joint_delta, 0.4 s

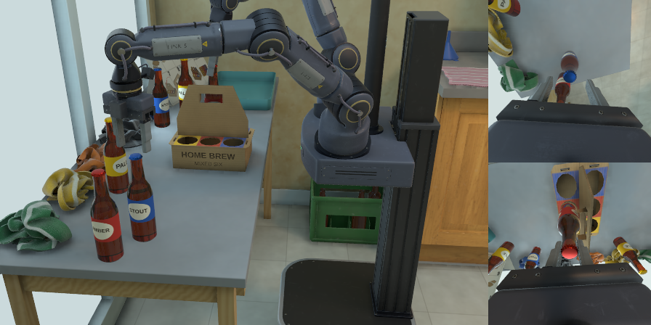R joints -25 27 11 92 -31 66 48, 467 -37 288, 21 0 -98, 3 100 0, 29. L joints 27 42 15 44 -29 89 51, 561 478 254, 0 0 -100, -93 37 0, 65. Torso joints 533. Base. Camera 177 1523 719, 11 -90 -43, -99 -12 -1

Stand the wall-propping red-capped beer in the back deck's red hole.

R515534488562467406536471 L500500500502500499500500 B500500500
